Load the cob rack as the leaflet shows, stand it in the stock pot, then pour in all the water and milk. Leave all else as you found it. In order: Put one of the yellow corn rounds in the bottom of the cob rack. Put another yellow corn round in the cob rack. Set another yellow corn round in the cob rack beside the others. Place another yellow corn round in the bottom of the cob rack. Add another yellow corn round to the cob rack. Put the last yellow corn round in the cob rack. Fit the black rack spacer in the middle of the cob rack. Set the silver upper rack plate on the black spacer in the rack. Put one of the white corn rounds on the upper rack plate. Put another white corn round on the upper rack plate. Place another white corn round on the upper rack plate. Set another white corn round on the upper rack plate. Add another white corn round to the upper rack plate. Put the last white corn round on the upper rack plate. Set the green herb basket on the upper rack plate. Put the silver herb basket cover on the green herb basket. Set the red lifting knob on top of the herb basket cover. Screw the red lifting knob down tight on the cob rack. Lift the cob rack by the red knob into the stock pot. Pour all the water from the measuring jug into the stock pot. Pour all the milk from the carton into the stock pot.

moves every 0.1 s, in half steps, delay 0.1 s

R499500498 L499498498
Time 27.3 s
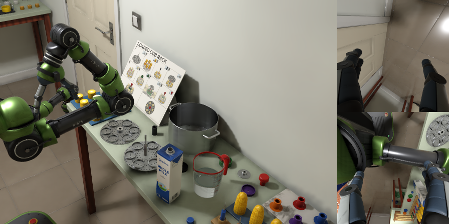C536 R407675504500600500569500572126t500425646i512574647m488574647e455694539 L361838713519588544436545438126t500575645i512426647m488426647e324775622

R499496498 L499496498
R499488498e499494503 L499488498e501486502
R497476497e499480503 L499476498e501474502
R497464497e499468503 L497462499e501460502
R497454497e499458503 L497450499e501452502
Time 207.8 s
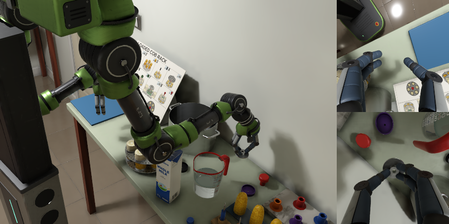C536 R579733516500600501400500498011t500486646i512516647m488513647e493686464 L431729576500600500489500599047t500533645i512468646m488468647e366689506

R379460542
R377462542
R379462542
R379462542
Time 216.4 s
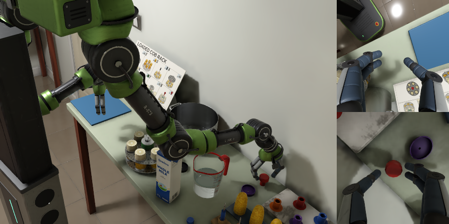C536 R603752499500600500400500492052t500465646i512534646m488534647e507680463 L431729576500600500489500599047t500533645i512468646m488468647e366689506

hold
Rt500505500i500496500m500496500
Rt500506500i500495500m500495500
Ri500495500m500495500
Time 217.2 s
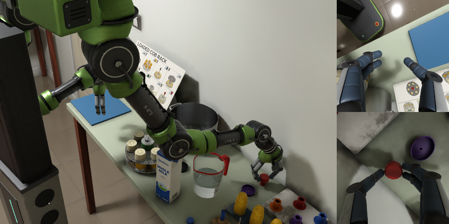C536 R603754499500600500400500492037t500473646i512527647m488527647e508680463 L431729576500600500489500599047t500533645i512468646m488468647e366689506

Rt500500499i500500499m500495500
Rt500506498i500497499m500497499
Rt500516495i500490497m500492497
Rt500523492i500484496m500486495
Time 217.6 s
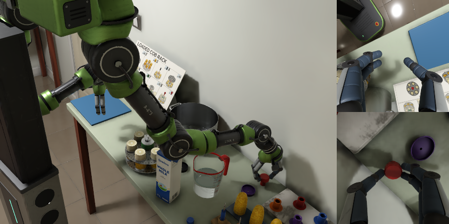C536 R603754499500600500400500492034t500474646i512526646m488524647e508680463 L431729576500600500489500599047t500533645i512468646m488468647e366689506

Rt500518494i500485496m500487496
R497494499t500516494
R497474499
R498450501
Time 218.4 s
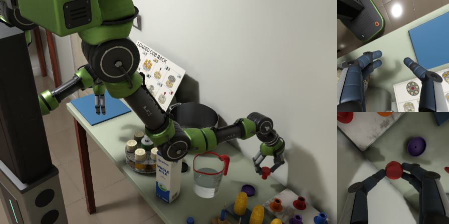C536 R603742499500600500400500492031t500477645i512526646m488524646e506681463 L431729576500600500489500599047t500533645i512468646m488468647e366689506

R416418534500480500500t500520492i500481494m500483494
R394444543500474500500t500522491i500479493m500481493
R379466548501472502500m500481494
R376472551501470502500i500480494
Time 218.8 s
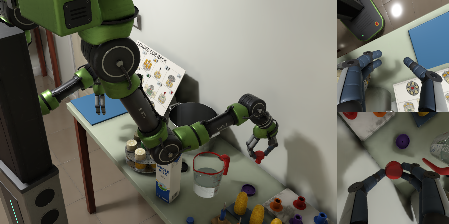C536 R592726504501600500401501483030t500477645i512526646m488524646e498685461 L431729576500600500489500599047t500533645i512468646m488468647e366689506

R376474551501470502500
R376476553500468500500
R376476553500470500500
R376476551500470500500
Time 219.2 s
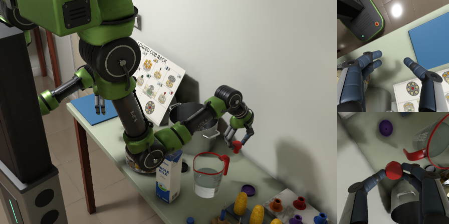C536 R570722512501600500406501466030t500477645i512526646m488524646e485689459 L431729576500600500489500599047t500533645i512468646m488468647e366689506

R376474551499470503500
R376474551501470502500
R377474551501470502500
R377476551501470502500
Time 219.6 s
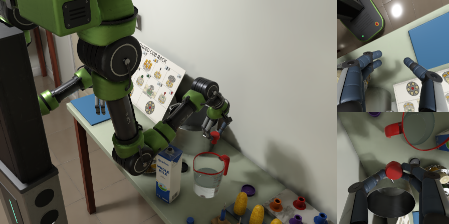C536 R549718521501600500414501449030t500477645i512526646m488524646e476691455 L431729576500600500489500599047t500533645i512468646m488468647e366689506

R377474551501470502500
R376476551501470502500
R374478547501468502500
R372484540501468502500
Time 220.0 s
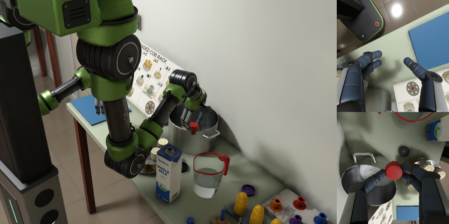C536 R529713530501600500424501435030t500477645i512526646m488524646e471692453 L431729576500600500489500599047t500533645i512468646m488468647e366689506

R371496523501468502500
R370512505501470502500
R371524488501470502500
R374530478501472502500
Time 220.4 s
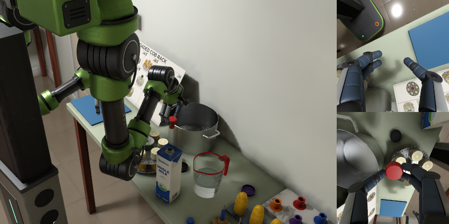C536 R507712535501600500438500422030t500477645i512526646m488524646e467692448 L431729576500600500489500599047t500533645i512468646m488468647e366689506

R395528478501476502500
R419522483500482500500
R453512490500488500500
hold
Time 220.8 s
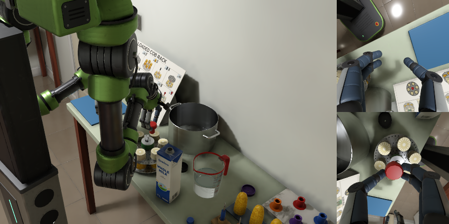C536 R488717532501600500450500414030t500477645i512526646m488524646e464692437 L431729576500600500489500599047t500533645i512468646m488468647e366689506

hold
R499500498501500502500
hold
hold
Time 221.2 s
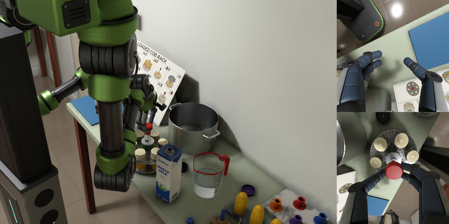C536 R485718532501600500452500412030t500477645i512526646m488524646e464692436 L431729576500600500489500599047t500533645i512468646m488468647e366689506

R500506500499500503500
R498512501497500503500
R498518501497500503500
R497520499
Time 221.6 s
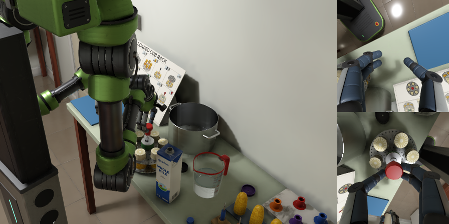C536 R485719532499600499452499412030t500477645i512526646m488524646e464692436 L431729576500600500489500599047t500533645i512468646m488468647e366689506

R499520498
R499520498
hold
hold
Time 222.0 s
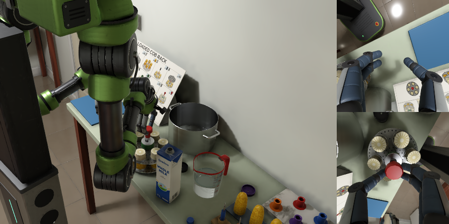C536 R485722532499600498452498412030t500477645i512526646m488524646e464692436 L431729576500600500489500599047t500533645i512468646m488468647e366689506

R499500498500500500500
hold
Rt500521492i500479493m500481493
R499500498500506500500
R499500498500534500500
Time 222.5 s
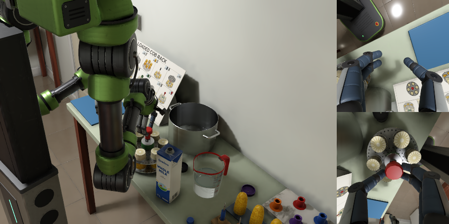C536 R485723532498600498452498412030t500477645i512526646m488524646e464692436 L431729576500600500489500599047t500533645i512468646m488468647e366689506

R499502498500566500500
R501502497500592500500
R499502498500602500500
R499502498500604500500
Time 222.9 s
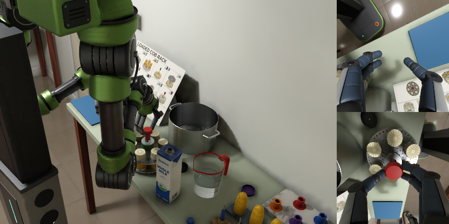C536 R485723532497600499423497436030t500477645i512526646m488523646e465692438 L431729576500600500489500599047t500533645i512468646m488468647e366689506

R499502496500604500500
R499502496500604500500
R497502497499600498500t500517495i500485496m500486496
R495500497497572497500t500506499i500495499m500495499
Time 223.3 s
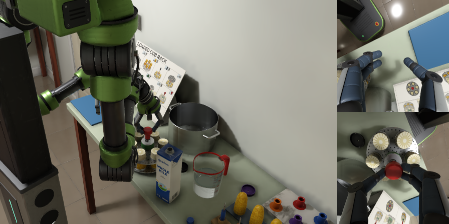C536 R486723532497600501400497492030t500477645i512525646m488523646e466692446 L431729576500600500489500599047t500533645i512468646m488468647e366689506

R495498497496532495500t500499500i500501500m500501500
R496498499497476497500t500498500i500502500m500502500
R496496499499430498500t500498499i500504500m500504500
R496496499500400500500t500497499i500504500m500505500
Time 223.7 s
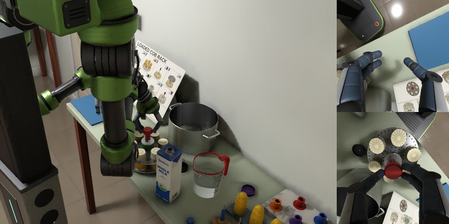C536 R485723532500600500400500505035t500473645i512527646m488525646e466692451 L431729576500600500489500599047t500533645i512468646m488468647e366689506

R497496497500388500500
R499498498502388499500i500501500m500502500
R499500498502388499500t500503501i500496501m500496501
R499500498502388499500
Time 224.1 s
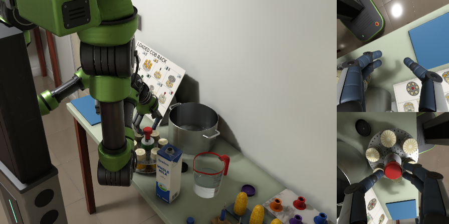C536 R485723532500600499417499444041t500471645i512530646m488529646e465692441 L431729576500600500489500599047t500533645i512468646m488468647e366689506

R499500498502394499500t500504501i500495500m500495500
R500498500502426499500t500504500i500494500m500496500
R500498500t500508497i500493498m500494498
Rt500515494i500487496m500488496
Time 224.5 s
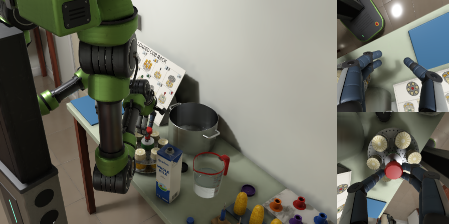C536 R485723532500600500458500409034t500475646i512527647m488524647e464692434 L431729576500600500489500599047t500533645i512468646m488468647e366689506

R499500498500504500500t500517493i500484495m500485495
R501500497500536500500t500515495i500485496m500487496
R501500497500570500500i500486496
R501500497500598500500t500514495
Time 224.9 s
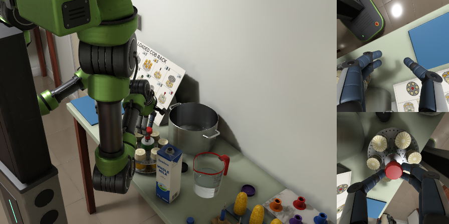C536 R485723532500600500451500413031t500476644i512526647m488523646e464692434 L431729576500600500489500599047t500533645i512468646m488468647e366689506

R499500498500610500500
R499500498500612500500
R499498498500614500500
R499500496500612500500t500516495i500486496
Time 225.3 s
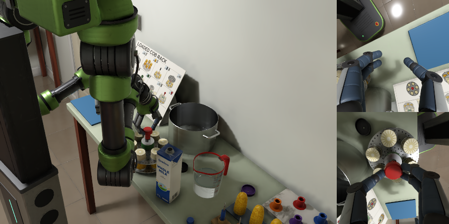C536 R485723532499600500409499458031t500476644i512525646m488523646e465692440 L431729576500600500489500599047t500533645i512468646m488468647e366689506

R497500497499606498500t500512496i500489497m500491497
R497498497499576498500t500504499i500496499m500497499
R497498497500536500500t500499500i500501500m500501500
R497498499500476500500t500498500i500503500m500503500
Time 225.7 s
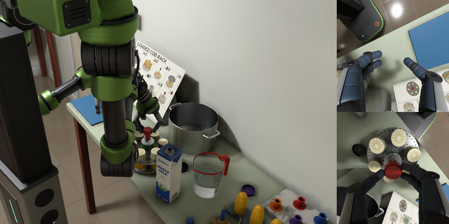C536 R485723532500600500401500513033t500474645i512525646m488523646e466692450 L431729576500600500489500599047t500533645i512468646m488468647e366689506

R497498499500430500500t500498500i500504500m500504500
R497498499500400500500t500498500i500504500m500504500
R499498498500390500500t500498500
R499498498500388500500
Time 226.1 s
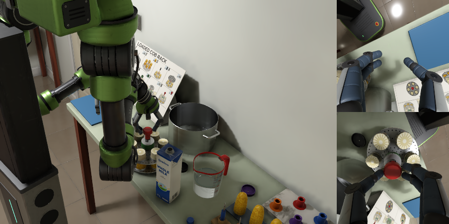C536 R485723532500600500403500475040t500471645i512529647m488527646e466692446 L431729576500600500489500599047t500533645i512468646m488468647e366689506

R499498498502388499500t500503501i500496500m500496500
R497498499502388499500i500495500
R499498498502394499500t500504500i500495500m500496500
R500500500502424499500t500504500i500495500m500497500
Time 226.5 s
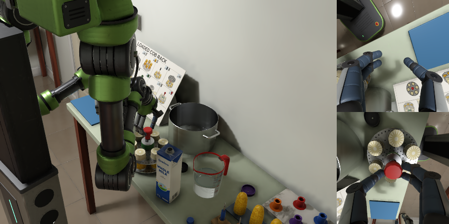C536 R485723532500600499439499421035t500473646i512527647m488524646e465692437 L431729576500600500489500599047t500533645i512468646m488468647e366689506

Rt500505498i500497499
Rt500513496i500490497m500491497
R501500497500506500500t500519493i500483495m500484495
R501500497500538500500i500483495
